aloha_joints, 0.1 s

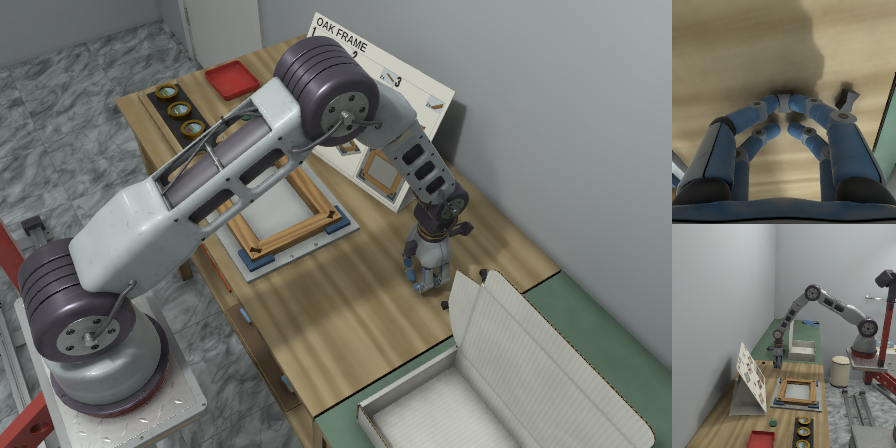R joints 3 56 94 0 31 94, 821 -32 840, -1 0 -100, -13 -99 0, 10, tips 19 -13 146, 18 13 146, -18 11 146, -18 -12 146. Torso joints 511. Base. Camera 276 -562 1884, 34 55 -76, 85 -52 1
[0.054, 0.976, 1.636, 0.004, 0.538, 1.639, 0.08, 0.019, -0.013, 0.146, 0.018, 0.013, 0.146, -0.018, 0.011, 0.146, -0.018, -0.012, 0.146, 0.511, 0.000, 0.000, 0.000]

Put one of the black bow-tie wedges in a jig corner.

[0.054, 0.955, 1.642, 0.004, 0.552, 1.639, 0.03, 0.019, -0.009, 0.146, 0.018, 0.009, 0.146, -0.018, 0.006, 0.146, -0.018, -0.007, 0.146, 0.511, 0.000, 0.000, 0.000]
